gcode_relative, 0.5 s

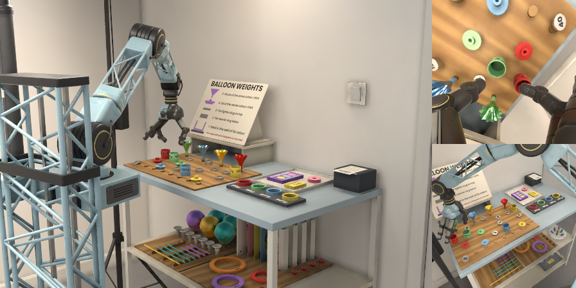R 812 289 102, -1 0 -100, -22 97 0, 60, tips 0 -46 172, 30 125 157, 0 38 165, -30 125 157. Camera -1037 -1296 584, 79 57 -20, 58 -81 -1

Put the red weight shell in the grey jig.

G91 G1 X11.9 Y54.3 Z-27.0 A0.0 B0.1 C1.6 S50.3
M100 (thumb) 0.0 3.4 1.3
M100 (index) 0.0 -2.5 2.2
M100 (middle) 0.0 -5.3 -1.2
M100 (ring) 0.0 -2.5 2.2
